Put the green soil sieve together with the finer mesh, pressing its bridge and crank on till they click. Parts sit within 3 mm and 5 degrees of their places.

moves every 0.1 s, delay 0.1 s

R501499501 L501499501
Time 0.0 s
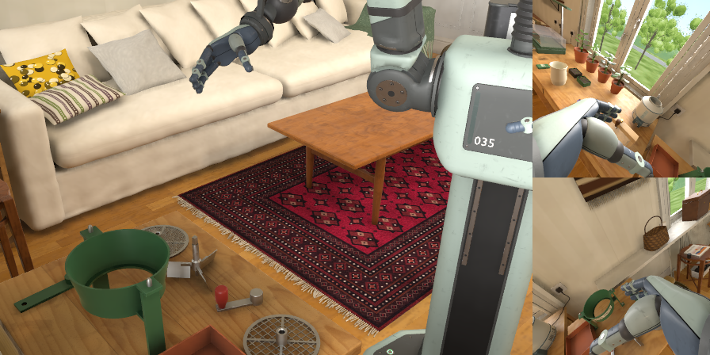C529 R480577486497540408405526514081t513490603i518589604m503590605r489590602e545517499 L575571398407537499488473596080t513510603i518411604m503411605r489410602e679538415

B503496500
B510485499
B517472499
B522466499
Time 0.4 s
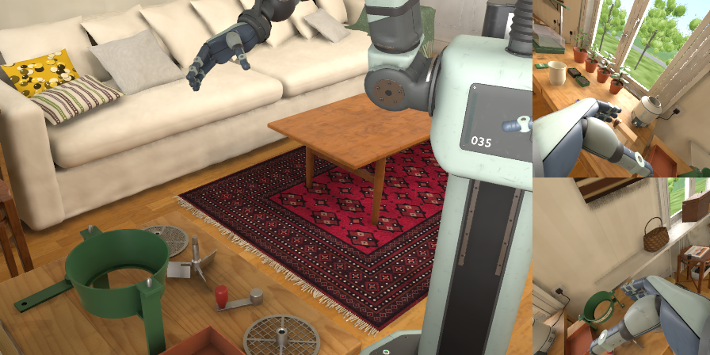C529 R477575485497540408404526514081t513490603i518589604m503590605r489590602e542517499 L573571397407537499489473596080t513510603i518411604m503411605r489410602e676538415

B520468499
B514479499
hold
L513497502
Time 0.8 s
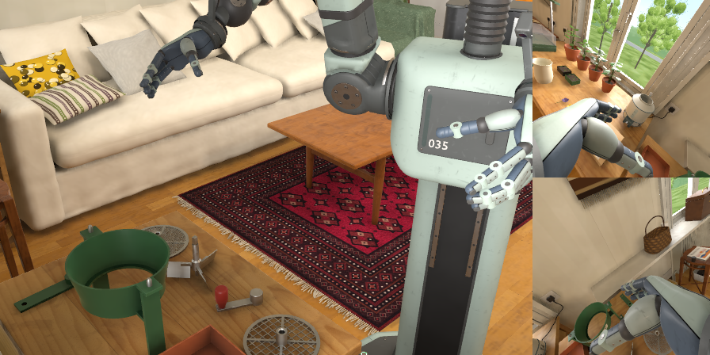C529 R458578484497540408405528515081t513490603i518589604m503590605r489590602e527517497 L553572396408539500489473596080t513510603i518411604m503411605r489410602e660538413

hold
hold
hold
hold
